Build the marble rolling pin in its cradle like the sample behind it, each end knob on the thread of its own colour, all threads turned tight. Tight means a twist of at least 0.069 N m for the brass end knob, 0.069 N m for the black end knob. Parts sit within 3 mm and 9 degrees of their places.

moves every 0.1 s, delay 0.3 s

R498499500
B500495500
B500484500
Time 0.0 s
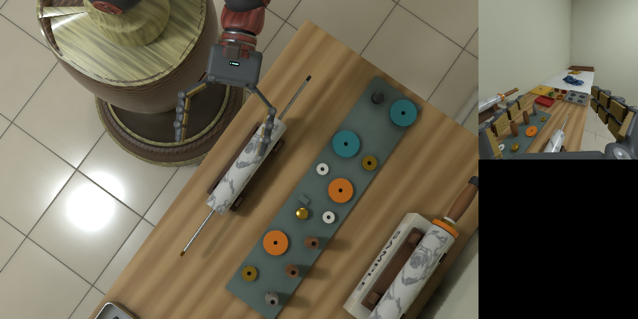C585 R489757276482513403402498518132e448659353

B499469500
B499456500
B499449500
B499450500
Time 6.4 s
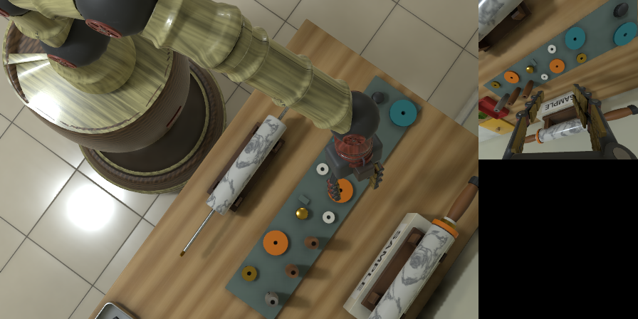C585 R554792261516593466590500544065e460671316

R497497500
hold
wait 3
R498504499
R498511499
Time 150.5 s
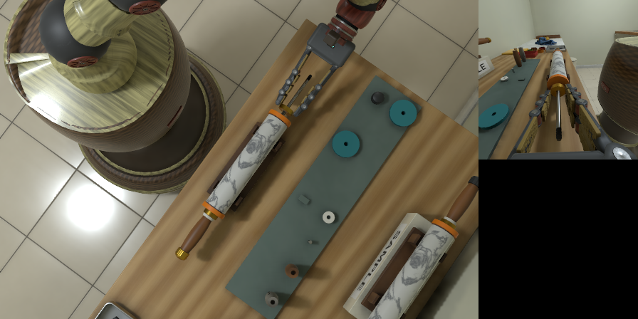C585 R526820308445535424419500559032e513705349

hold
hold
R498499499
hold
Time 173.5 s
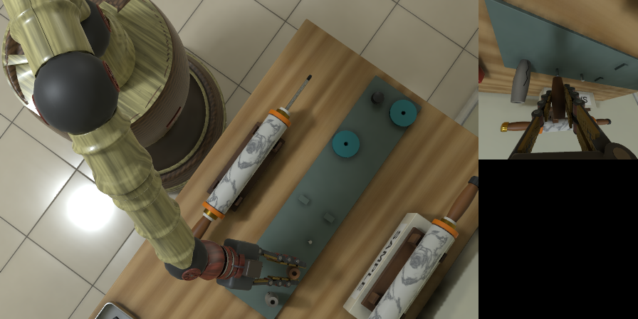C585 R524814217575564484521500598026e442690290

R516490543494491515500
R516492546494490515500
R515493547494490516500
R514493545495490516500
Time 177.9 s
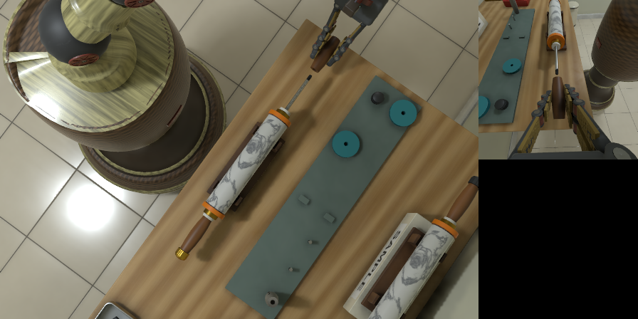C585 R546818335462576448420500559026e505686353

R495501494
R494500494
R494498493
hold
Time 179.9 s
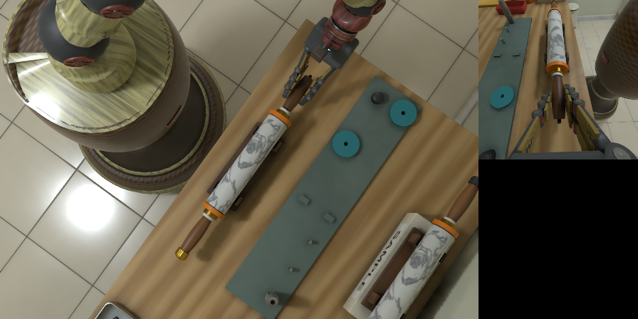C585 R530819314461577449420500560026e499678341

hold
hold
hold
hold
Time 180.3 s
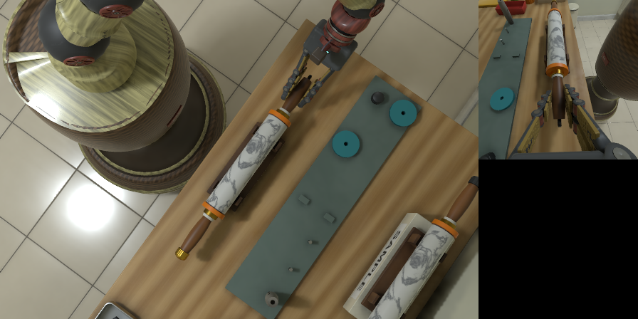C585 R529819313461577449420500560027e499678341

hold
hold
hold
hold
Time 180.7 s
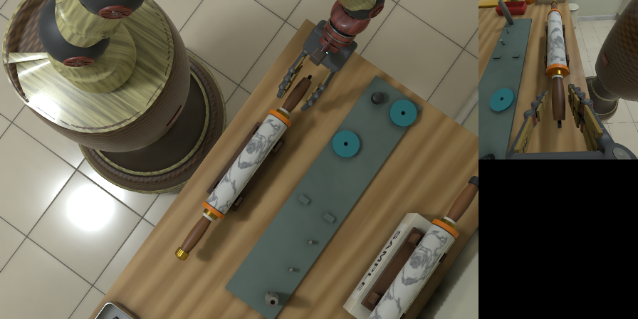C585 R529819313461577449420500560046e499678341

hold
hold
hold
hold
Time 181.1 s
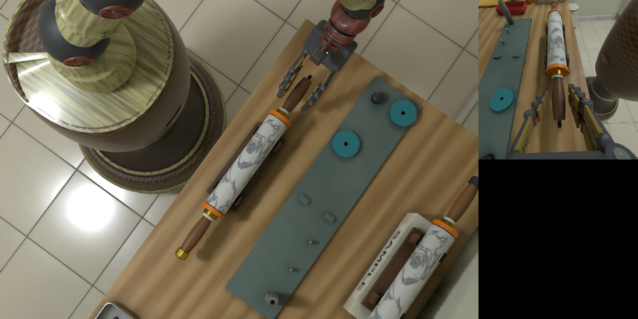C585 R529819313461577449420500560046e499678341

hold
hold
hold
hold
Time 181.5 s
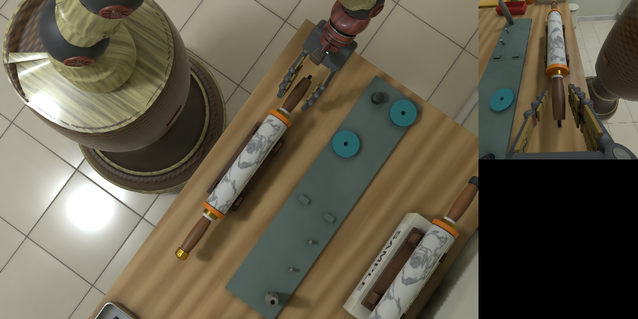C585 R529819313461577449420500560046e499678341

hold
R500493502500500500490
R502485504
R505475508500501499500
R509469510501502498500
R514473507504503495500
R519481503507505492500
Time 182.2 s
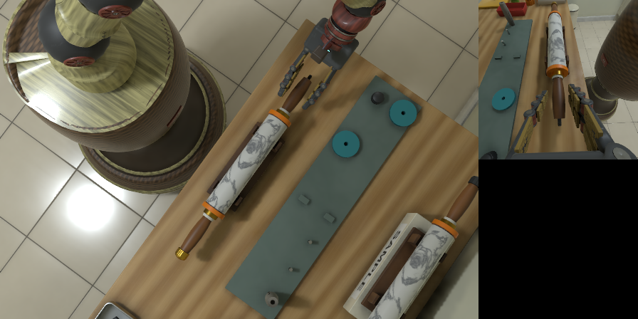C585 R530816314461577449420500560046e498676341

R523490499509508490500
R525495497510509488500
R525498496510509487500
R525497496510509486500
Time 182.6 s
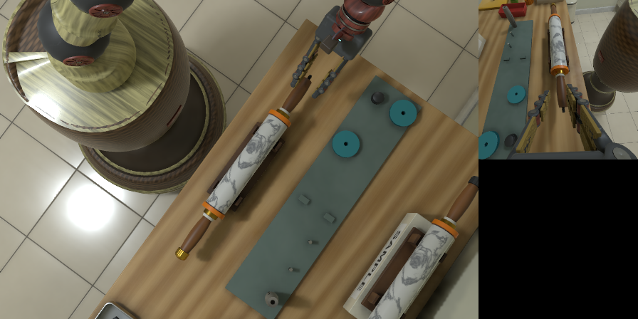C585 R536806317465582454423502564036e492670339

R524497497511509486500
R524497497511509486500
R524498496511509486500
R525498496511509486500
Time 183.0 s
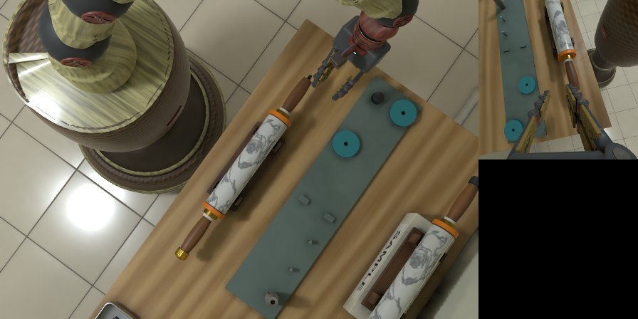C585 R547806315476593471433506574036e489667333

R524498497511509486500
R524499498510509486500
R523500498510509487500
R522502497510508487500
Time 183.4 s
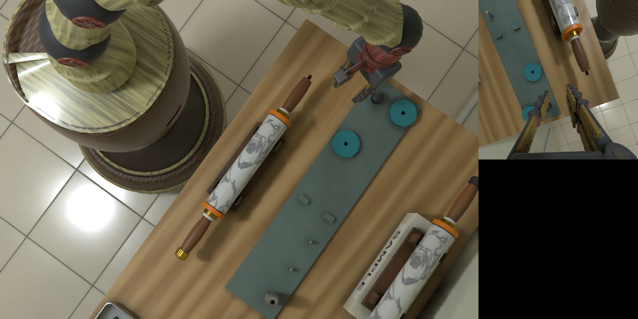C585 R558805314492599488445506583036e486665326

R519508498509507489500
R514516499507505492500
R509524501504503495500
R505528502
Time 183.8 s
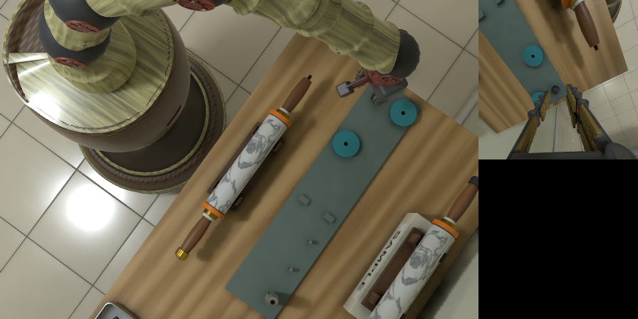C585 R569806312511599503457502590036e485665321

R501523502
R500514502
R499505501
hold
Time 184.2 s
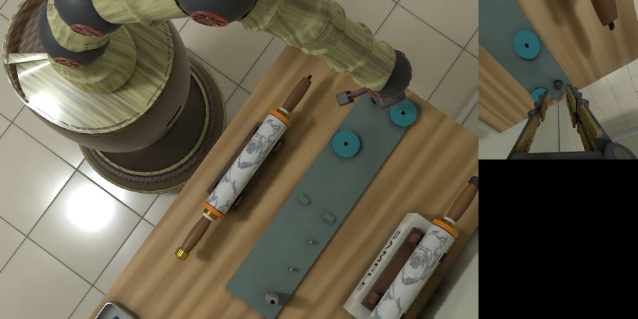C585 R575815312519598508462500593036e491670319

hold
hold
hold
hold
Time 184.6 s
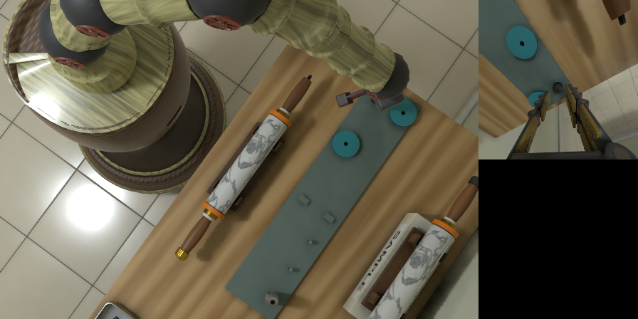C585 R575819313519598508462500593036e493672318

hold
R498498501
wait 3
R500504499
R502510499
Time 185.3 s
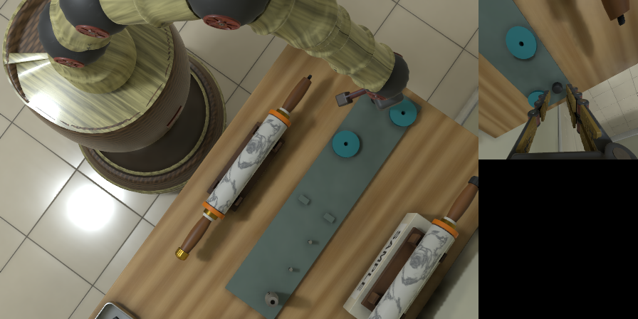C585 R575819313519598508462500593036e493672319

R501515499
R500515500
R498512500
R499506500
